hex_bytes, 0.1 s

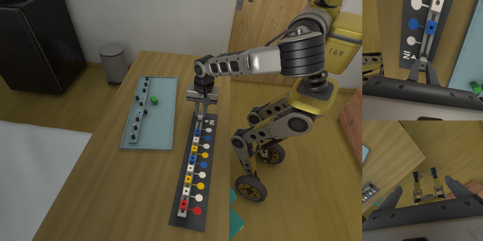R 287 341 1027, 0 100 0, 59 0 81, 110. L 82 592 593, 0 100 0, -98 0 20, 17. Base. Camera 641, 1 73 68, 100 -1 0

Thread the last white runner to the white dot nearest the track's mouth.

8008008008008008000008037FD827800800800FFF800800800
